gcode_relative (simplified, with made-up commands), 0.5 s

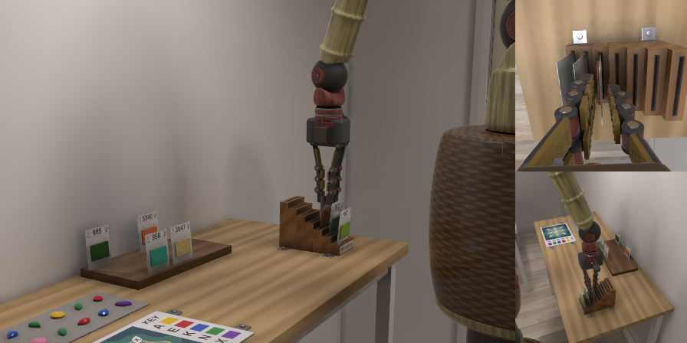R 517 -96 930, 0 0 -100, 99 12 0, 15. Camera -361 1386 1268, 58 -80 -16, -81 -59 1

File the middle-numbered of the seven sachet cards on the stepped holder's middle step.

G91 G1 X10.1 Y30.5 Z59.9 A0.0 B-0.2 C0.0 S36.0
